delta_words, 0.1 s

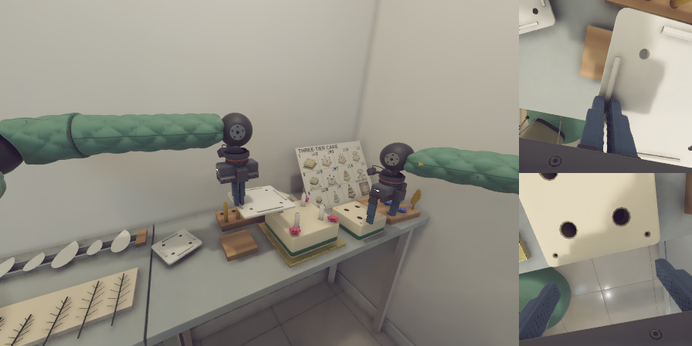R 419 367 567, 0 100 0, 91 0 42, 108. L -62 278 510, 0 100 0, 91 0 42, 6. Base. Head 4 20. Camera 466, 0 35 94, 100 0 0

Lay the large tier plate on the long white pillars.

R right 0 L right 52 up 11 away 14 tipright 1 close 6 B500500500
